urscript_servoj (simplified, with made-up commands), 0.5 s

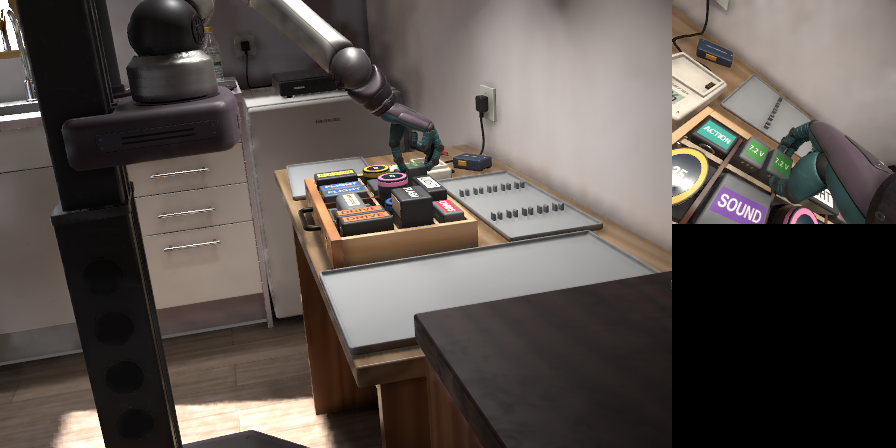R joints -66 69 -54 117 -44 -26 101, 505 126 854, 1 -2 -100, 100 -10 1, 34, tips 16 22 124, 23 71 125, 6 71 125, -10 43 56, -22 42 51. Torso joints 749. Base. Camera 68 -1181 1195, 19 93 -31, 97 -23 -10
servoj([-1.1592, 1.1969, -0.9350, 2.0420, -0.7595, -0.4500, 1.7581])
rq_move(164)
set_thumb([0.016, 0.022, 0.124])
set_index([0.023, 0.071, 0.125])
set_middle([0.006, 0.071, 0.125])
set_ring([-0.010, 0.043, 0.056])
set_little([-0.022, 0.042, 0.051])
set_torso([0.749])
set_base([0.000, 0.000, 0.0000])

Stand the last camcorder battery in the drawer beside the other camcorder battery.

servoj([-1.1573, 1.2453, -0.9247, 2.0273, -0.7112, -0.4672, 1.7475])
rq_move(140)
set_thumb([0.016, 0.016, 0.125])
set_index([0.024, 0.076, 0.126])
set_middle([0.007, 0.077, 0.126])
set_ring([-0.011, 0.042, 0.056])
set_little([-0.021, 0.041, 0.051])
